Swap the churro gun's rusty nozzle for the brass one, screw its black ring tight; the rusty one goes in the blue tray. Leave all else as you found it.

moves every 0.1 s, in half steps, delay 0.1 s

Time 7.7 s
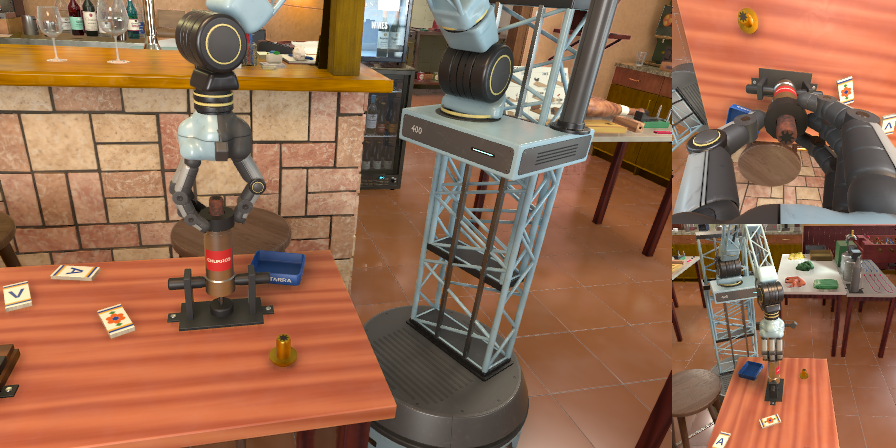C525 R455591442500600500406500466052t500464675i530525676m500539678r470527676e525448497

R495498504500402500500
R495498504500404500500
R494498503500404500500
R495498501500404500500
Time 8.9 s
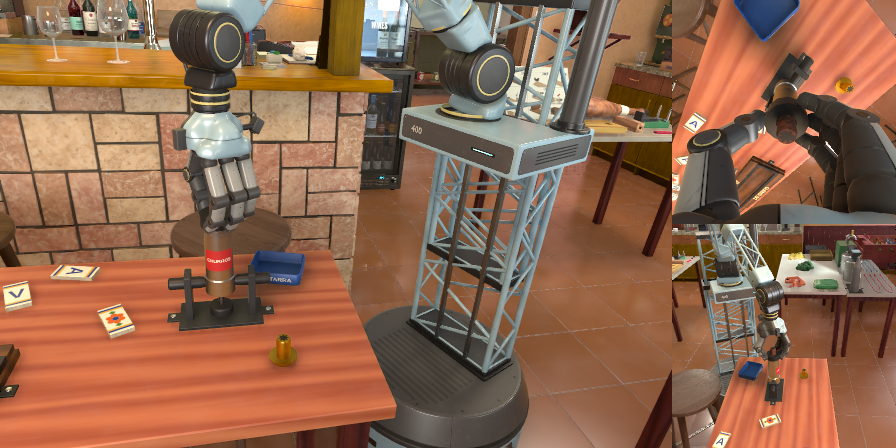C525 R454591443500600500577500436052t500465675i530525676m500540678r470527677e507451518

R498498499500404500500
R500498500500404500500
R500498500499404502500
R500498500501404503500
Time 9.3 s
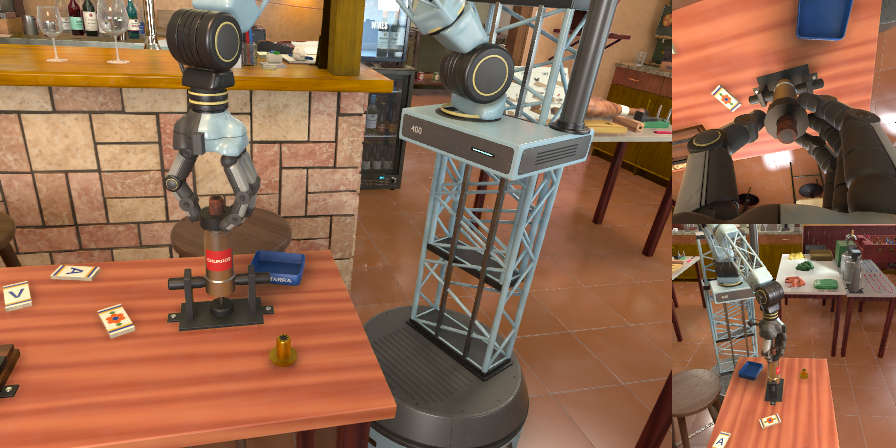C525 R454591442501600500600499500052t500465675i530525676m500540678r470527677e501455525

R502498501502404501500
R502500501500406500500
R501498503500412500500
R501498503499442502500
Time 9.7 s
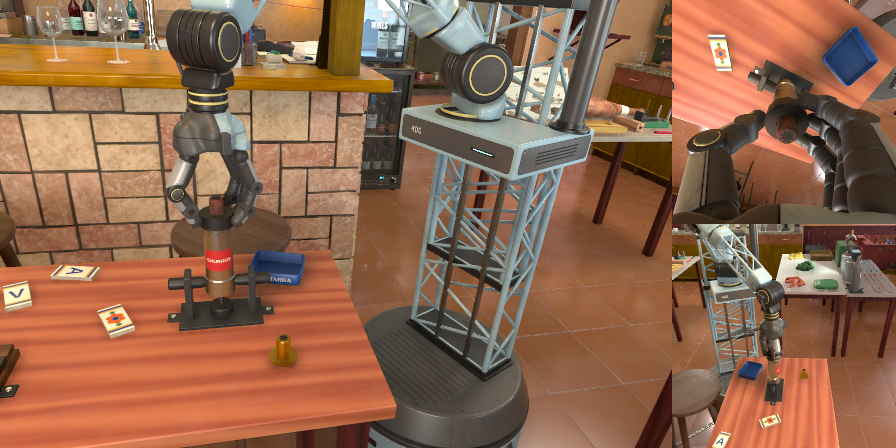C525 R454590442500600500577500564052t500465675i530525676m500540678r470527677e495459530

hold
hold
hold
R500500500500500500500
hold
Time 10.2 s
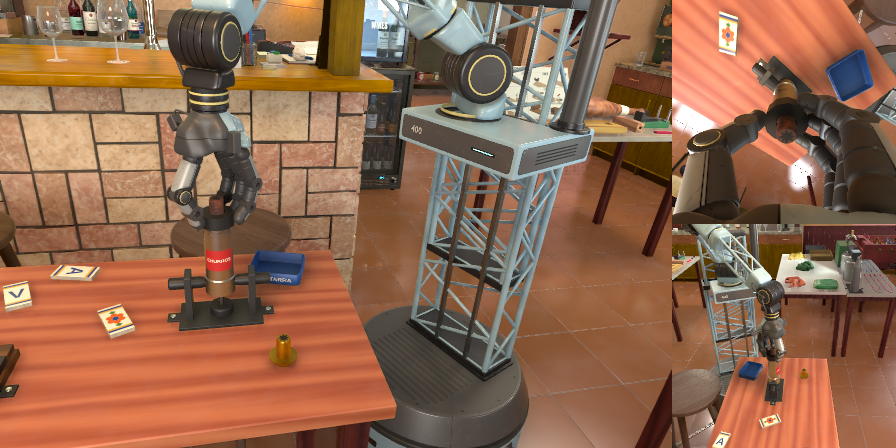C525 R454590442500600500564500577052t500465675i530525676m500540678r470527677e493461533

hold
hold
R500500500500500500500
hold
hold
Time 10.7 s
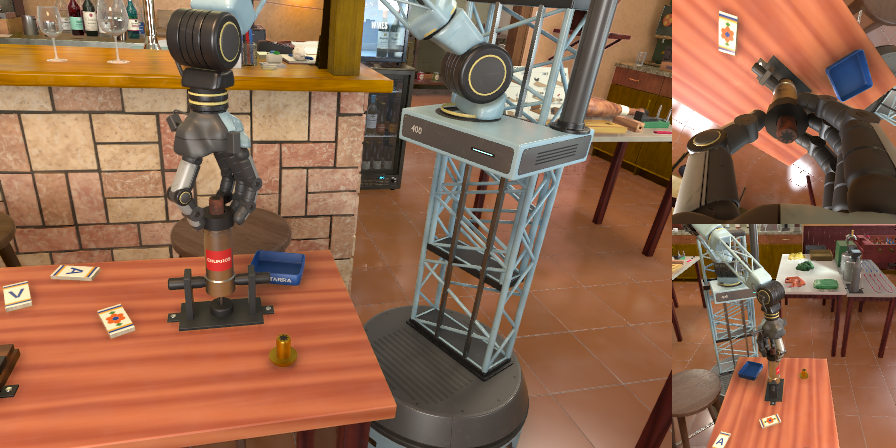C525 R454590442501600500564499577052t500465675i530525676m500540678r470527677e492462532

hold
R501500503t500514497m500486498r500496499
R500500504499502502500t500504499i500499500m500496500r500499500
R500500504499504502500t500499500i500501500m500501500r500501500
R500500504
R500500504500502500500i500502500m500501500r500502500
